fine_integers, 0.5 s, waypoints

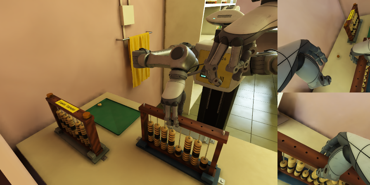R 678 83 220, 0 15 -99, 99 14 2, 36, tips 14 23 134, 26 74 136, 7 75 136, -11 47 60. L 702 210 434, 0 0 -100, -87 50 0, 40, tips 14 -23 134, 26 -79 135, 6 -79 135, -10 -44 71. Base. Camera 1056 291 577, -59 -64 -49, -71 70 -6
67838,8320,21970,-19891,-22918,-1724,3573,1399,2269,13410,2581,7424,13579,671,7500,13552,-1113,4674,6013,70201,21018,43369,15729,-27181,-46,3958,1411,-2320,13367,2563,-7901,13534,642,-7894,13526,-1021,-4360,7122,0,0,0

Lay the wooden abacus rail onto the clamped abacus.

67839,8305,22310,-19881,-22919,-1728,4436,1332,1752,13389,2608,8133,13590,658,8134,13563,-1109,4595,6072,70217,20998,43356,15726,-27176,-46,4019,1375,-2217,13396,2560,-7908,13532,642,-7913,13531,-1019,-4360,7133,-16,-7,-3
